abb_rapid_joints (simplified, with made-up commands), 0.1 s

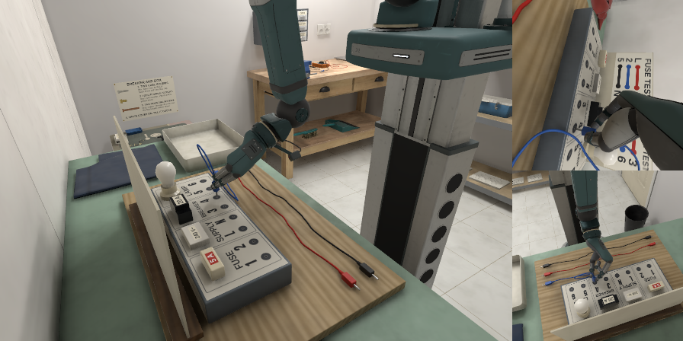R joints -2 66 125 -72 -58, 541 -7 111, 56 -50 -67, 71 70 7, 2, tips 17 34 124, 16 57 126, 7 45 64. Torso joints 824. Camera 697 591 461, -34 -81 -47, -91 41 -5
MoveAbsJ [-1.7,66.5,125.0,-72.1,-58.4], v10, fine, tool0;
g_MoveTo 1.8;
Set_thumb [17.5,33.9,124.5];
Set_index [15.9,56.6,125.8];
Set_middle [6.5,44.8,63.6];
Set_torso [823.6];

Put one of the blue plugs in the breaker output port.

MoveAbsJ [-1.7,67.5,124.3,-72.5,-58.3], v40, fine, tool0;
g_MoveTo 0.0;
Set_thumb [17.5,40.9,122.5];
Set_index [16.8,48.5,123.0];
Set_middle [6.4,45.1,63.6];
